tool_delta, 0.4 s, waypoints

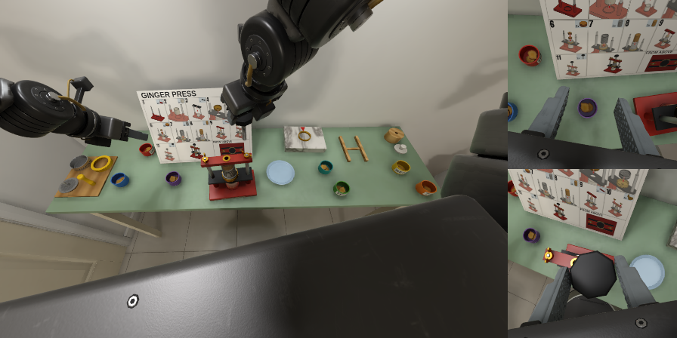R -26 275 320, -28 87 41, 82 0 57, 50. L -352 371 344, 11 85 52, 98 0 -22, 53. Base. Camera 648, 0 85 52, 100 0 0

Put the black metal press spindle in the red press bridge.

R448449553503499496489 L500500500 B500500500
